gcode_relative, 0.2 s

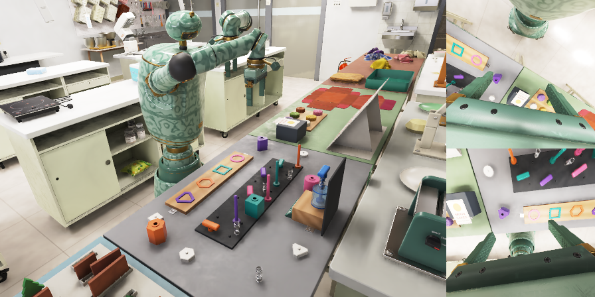R 503 -239 277, -1 4 -100, -21 -98 -3, 110. L 348 -27 330, 0 0 -100, 0 100 0, 110. Base. Camera 709 -1304 616, -28 84 -46, 96 29 -5

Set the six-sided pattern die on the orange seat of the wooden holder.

T1 G91 G1 X1.3 Y1.3 Z2.7 A-0.8 B-0.3 C1.5 S110.0
